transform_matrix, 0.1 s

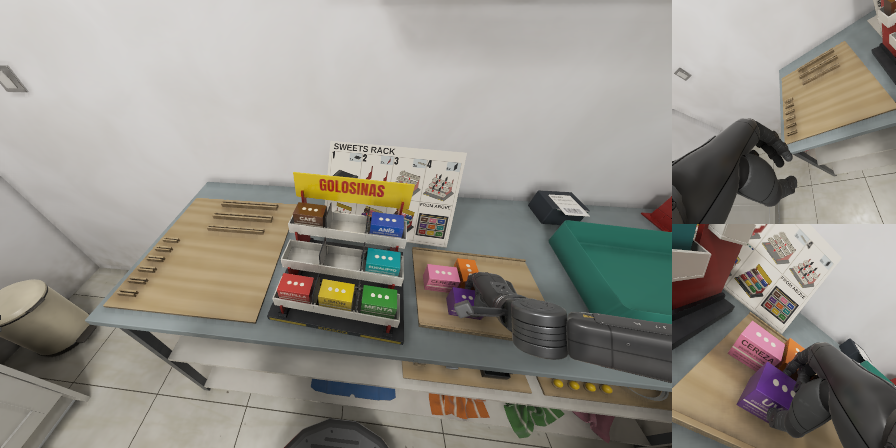R 428 -293 59, 21 -2 -98, 97 -9 21, 27, tips 15 18 124, 15 77 125, 6 43 72, -10 40 64, -21 39 57. L 167 480 292, 0 0 -100, -96 -29 0, 18, tips 13 -29 124, 21 -62 125, 4 -62 125, -10 -40 66, -22 -39 60. Base. Camera 85 8 611, 73 7 -68, 9 -100 0
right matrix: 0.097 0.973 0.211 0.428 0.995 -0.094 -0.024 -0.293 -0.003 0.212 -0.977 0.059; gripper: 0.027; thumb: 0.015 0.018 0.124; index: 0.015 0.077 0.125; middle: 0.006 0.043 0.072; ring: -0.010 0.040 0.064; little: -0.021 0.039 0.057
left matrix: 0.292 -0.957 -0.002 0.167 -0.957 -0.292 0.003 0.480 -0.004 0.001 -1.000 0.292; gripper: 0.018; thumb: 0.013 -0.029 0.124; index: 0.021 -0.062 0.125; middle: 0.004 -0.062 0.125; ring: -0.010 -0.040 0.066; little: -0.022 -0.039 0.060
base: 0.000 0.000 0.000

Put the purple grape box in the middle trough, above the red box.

right matrix: 0.097 0.973 0.211 0.428 0.995 -0.094 -0.024 -0.293 -0.003 0.212 -0.977 0.069; gripper: 0.012; thumb: 0.017 0.041 0.119; index: 0.017 0.054 0.121; middle: 0.006 0.043 0.069; ring: -0.010 0.040 0.061; little: -0.020 0.040 0.055
left matrix: 0.292 -0.957 -0.001 0.167 -0.957 -0.292 0.003 0.480 -0.003 0.000 -1.000 0.291; thumb: 0.014 -0.029 0.125; middle: 0.005 -0.062 0.125; ring: -0.010 -0.040 0.067; little: -0.021 -0.039 0.060
